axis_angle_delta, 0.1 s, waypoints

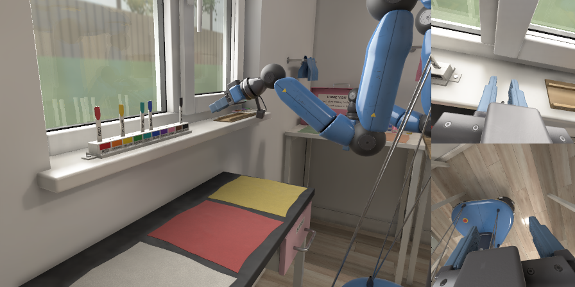R 332 -248 846, 1 5 -100, 6 -100 -5, 87. L 532 393 1050, 84 26 -47, 30 -95 -1, 23. Base. Camera -218 1093 1163, 71 -66 -23, -68 -73 0

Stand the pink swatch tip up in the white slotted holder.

right position: 0.0 0.1 0.0; rotation: -0.51 0.27 -0.82 0.3
left position: 2.0 -6.9 0.2; rotation: -0.30 0.96 -0.02 8.7
base: 0.0 0.0 0.0
